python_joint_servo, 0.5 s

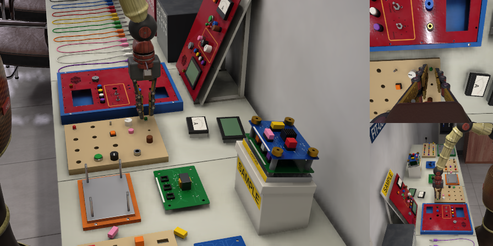R joints -14 51 15 95 0 18 -91, 586 143 880, 0 0 -100, 97 26 0, 19. Torso joints 414. Base. Camera 736 -1279 1744, -2 84 -54, 100 3 1
arm.servo_j([-0.250, 0.886, 0.270, 1.657, 0.005, 0.322, -1.587])
arm.gripper.move(0.019)
torso.move(0.414)
base.move(0.000, 0.000, 0.000)

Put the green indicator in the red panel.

arm.servo_j([-0.250, 0.923, 0.279, 1.631, 0.003, 0.304, -1.585])
arm.gripper.move(0.000)
